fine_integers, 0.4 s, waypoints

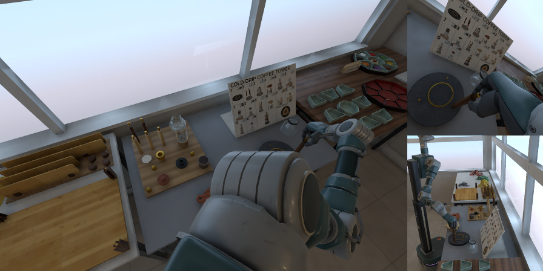R -89 -679 166, 2 -1 -100, 58 -82 2, 7, tips 15 32 124, 15 63 125, 6 45 69, -10 42 62, -21 41 56. Base. Head -61 53. Camera 83 -72 804, 29 -53 -80, -88 -48 0
-8875,-67884,16567,29772,9431,209,701,1544,3193,12441,1515,6307,12545,646,4482,6931,-1010,4191,6205,-2143,4095,5567,0,0,0,-10703,9212

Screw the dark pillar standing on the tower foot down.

-8829,-67851,16590,29779,9429,209,974,482,3155,12449,2515,6380,12556,643,4475,6891,-1016,4186,6162,-2143,4099,5529,-6,-10,3,-10686,9211
